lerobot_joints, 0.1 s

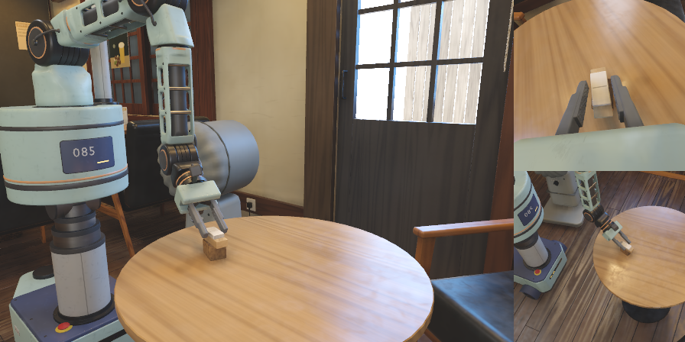R joints -12 73 -2 106 -154 54 1, 656 30 669, 80 -21 -56, -26 -97 0, 33. Torso joints 122. Camera 1201 -432 953, -67 72 -21, 73 68 -1
{"j1.pos": -12.0, "j2.pos": 72.8, "j3.pos": -1.9, "j4.pos": 105.9, "j5.pos": -154.3, "j6.pos": 54.2, "j7.pos": 1.3, "grip.pos": 41, "t1.pos": 122.1}

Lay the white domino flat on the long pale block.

{"j1.pos": -12.5, "j2.pos": 69.5, "j3.pos": -1.7, "j4.pos": 110.1, "j5.pos": -154.0, "j6.pos": 55.1, "j7.pos": 1.5, "grip.pos": 91, "t1.pos": 122.1}
